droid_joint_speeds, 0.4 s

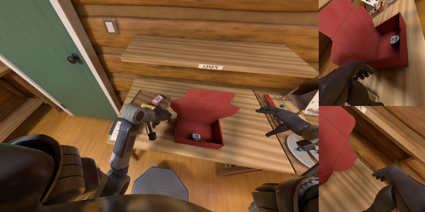R joints 88 33 -35 100 69 -88 -42, 416 -454 180, 33 11 -94, 91 22 35, 96, tips 15 -12 123, 21 106 124, 4 106 125, -13 107 122, -28 104 102. L joints -51 7 34 121 16 -92 -36, 384 37 99, 11 2 -99, -57 82 -5, 74, tips 15 -2 124, 21 -91 126, 3 -91 125, -12 -91 122, -27 -92 108. Torso joints 583. Base. Head 8 53. Camera 105 9 636, 59 8 -80, 14 -99 0

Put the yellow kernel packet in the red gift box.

[0.00, 0.00, 0.00, 0.00, 0.00, 0.00, 0.00, 0.00, 0.000, 0.000, 0.000, 0.000, 0.000, 0.000, 0.000, 0.000, 0.000, 0.000, 0.000, 0.000, 0.000, 0.000, 0.000, 0.14, 0.00, 0.10, -0.15, -0.42, 0.45, 0.41, 0.24, 0.000, 0.000, 0.000, 0.000, 0.000, 0.000, 0.000, 0.000, 0.000, 0.000, 0.000, 0.000, 0.000, 0.000, 0.000, 0.000, 0.000, 0.000, 0.000, 0.00, 0.00]
